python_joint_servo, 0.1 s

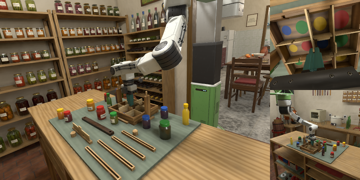R joints -31 65 115 115 -56 -81 -93, 581 -180 76, 0 0 -100, 0 100 0, 3. Torso joints 608. Base. Camera 1138 503 430, -63 -72 -29, -73 68 -9
arm.servo_j([-0.537, 1.126, 2.006, 2.005, -0.980, -1.407, -1.615])
arm.gripper.move(0.003)
torso.move(0.608)
base.move(0.000, 0.000, 0.000)

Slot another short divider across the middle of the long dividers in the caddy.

arm.servo_j([-0.538, 1.119, 2.015, 1.993, -0.971, -1.399, -1.610])
arm.gripper.move(0.000)
